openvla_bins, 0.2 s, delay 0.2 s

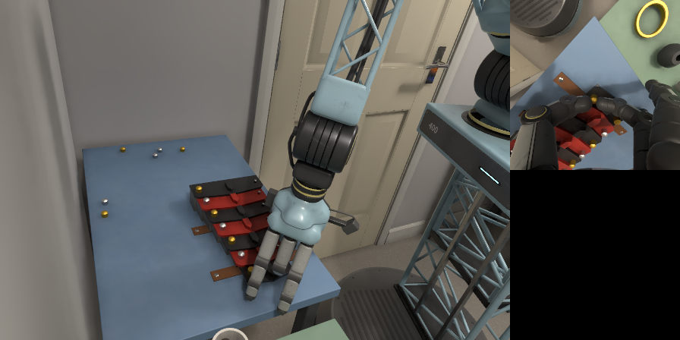R 56 180 719, -19 81 55, -34 47 -81, 6, tips 0 -17 158, 30 95 176, 0 12 160, -30 95 176. Camera 555, 11 -83 -54

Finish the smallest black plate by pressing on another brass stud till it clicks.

129 129 129 128 128 128 10 128 119 133 128 128 128 128 142 136 128 128 128
